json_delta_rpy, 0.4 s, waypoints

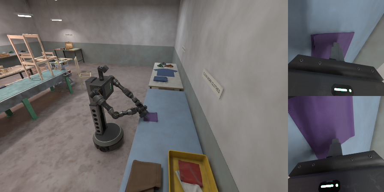R 756 -149 29, 70 9 -71, 70 9 71, 0. L 739 -18 28, 70 9 -71, 70 9 71, 0. Base. Camera 902 -1484 1180, -13 85 -50, 99 17 2

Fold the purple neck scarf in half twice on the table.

{"right": {"position": {"x": 0.7, "y": -0.2, "z": -3.0}, "rotation": {"roll": 0.0, "pitch": -0.1, "yaw": 0.0}}, "left": {"position": {"x": 0.0, "y": -0.7, "z": -2.5}, "rotation": {"roll": 0.2, "pitch": -0.1, "yaw": 0.0}}, "base": {"forward": 0.2, "left": 0.0, "turn_left": 0.0}}
